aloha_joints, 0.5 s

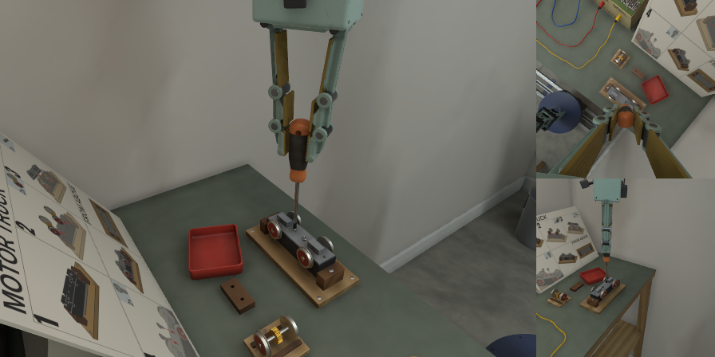R joints 36 36 102 1 41 113, 657 -442 231, 2 0 -100, 50 -87 1, 32. Torso joints 217. Camera 976 -65 477, -48 -69 -54, -82 57 0
[0.621, 0.620, 1.788, 0.023, 0.719, 1.979, 0.18, 0.217]

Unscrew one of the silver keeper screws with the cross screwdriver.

[0.623, 0.630, 1.775, 0.028, 0.742, 1.162, 0.13, 0.217]
